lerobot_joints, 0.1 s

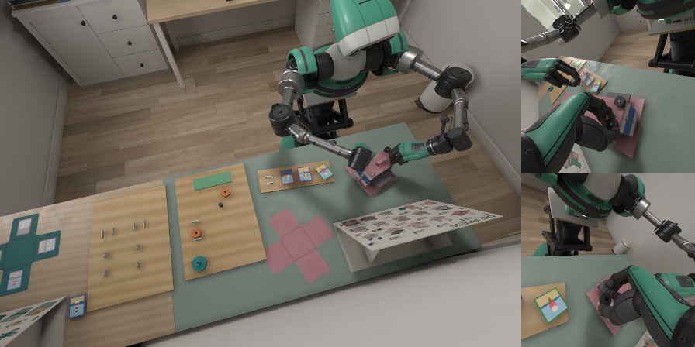R joints 107 35 -76 70 127 -107 -84, 520 -134 152, -1 0 -100, -66 75 1, 17, tips 16 31 124, 24 63 125, 6 63 124, -11 43 56, -22 42 51. L joints 109 29 -85 69 128 -89 -73, 545 64 121, 0 0 -100, 44 90 0, 13, tips 22 -33 124, 25 -64 126, 5 -57 123, -10 -41 57, -21 -41 52. Torso joints 174. Base. Camera 887 -566 1021, -43 8 -90, 25 97 -4
{"right_j1.pos": 107.4, "right_j2.pos": 34.6, "right_j3.pos": -76.5, "right_j4.pos": 70.2, "right_j5.pos": 127.4, "right_j6.pos": -106.7, "right_j7.pos": -84.0, "right_grip.pos": 18, "right_thumb_x.pos": 15.9, "right_thumb_y.pos": 30.8, "right_thumb_z.pos": 124.2, "right_index_x.pos": 23.6, "right_index_y.pos": 62.7, "right_index_z.pos": 125.3, "right_middle_x.pos": 6.1, "right_middle_y.pos": 63.2, "right_middle_z.pos": 124.5, "right_ring_x.pos": -10.5, "right_ring_y.pos": 42.7, "right_ring_z.pos": 56.0, "right_little_x.pos": -22.1, "right_little_y.pos": 41.8, "right_little_z.pos": 51.2, "left_j1.pos": 108.9, "left_j2.pos": 29.4, "left_j3.pos": -84.5, "left_j4.pos": 69.4, "left_j5.pos": 128.1, "left_j6.pos": -89.5, "left_j7.pos": -72.7, "left_grip.pos": 14, "left_thumb_x.pos": 22.3, "left_thumb_y.pos": -32.8, "left_thumb_z.pos": 123.6, "left_index_x.pos": 24.7, "left_index_y.pos": -64.5, "left_index_z.pos": 125.6, "left_middle_x.pos": 4.9, "left_middle_y.pos": -57.2, "left_middle_z.pos": 123.2, "left_ring_x.pos": -10.0, "left_ring_y.pos": -40.6, "left_ring_z.pos": 57.5, "left_little_x.pos": -21.4, "left_little_y.pos": -40.9, "left_little_z.pos": 51.9, "t1.pos": 174.0, "forward.pos": 0.0, "left.pos": 0.0, "turn_left.pos": 0.0}

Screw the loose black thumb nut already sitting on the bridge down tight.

{"right_j1.pos": 107.8, "right_j2.pos": 34.9, "right_j3.pos": -76.3, "right_j4.pos": 70.9, "right_j5.pos": 127.6, "right_j6.pos": -106.7, "right_j7.pos": -83.4, "right_grip.pos": 2, "right_thumb_x.pos": 17.8, "right_thumb_y.pos": 49.8, "right_thumb_z.pos": 118.2, "right_index_x.pos": 22.2, "right_index_y.pos": 54.4, "right_index_z.pos": 122.9, "right_middle_x.pos": 5.8, "right_middle_y.pos": 53.4, "right_middle_z.pos": 121.1, "right_ring_x.pos": -10.8, "right_ring_y.pos": 43.0, "right_ring_z.pos": 55.9, "right_little_x.pos": -21.5, "right_little_y.pos": 41.3, "right_little_z.pos": 52.0, "left_j1.pos": 110.2, "left_j2.pos": 28.8, "left_j3.pos": -85.9, "left_j4.pos": 69.1, "left_j5.pos": 129.6, "left_j6.pos": -91.2, "left_j7.pos": -75.1, "left_grip.pos": 0, "left_thumb_x.pos": 12.7, "left_thumb_y.pos": -55.9, "left_thumb_z.pos": 113.6, "left_index_x.pos": 21.4, "left_index_y.pos": -46.1, "left_index_z.pos": 118.8, "left_middle_x.pos": 5.8, "left_middle_y.pos": -52.4, "left_middle_z.pos": 120.5, "left_ring_x.pos": -10.0, "left_ring_y.pos": -41.6, "left_ring_z.pos": 56.5, "left_little_x.pos": -21.4, "left_little_y.pos": -41.9, "left_little_z.pos": 50.9, "t1.pos": 172.5, "forward.pos": -0.1, "left.pos": 0.1, "turn_left.pos": 0.0}
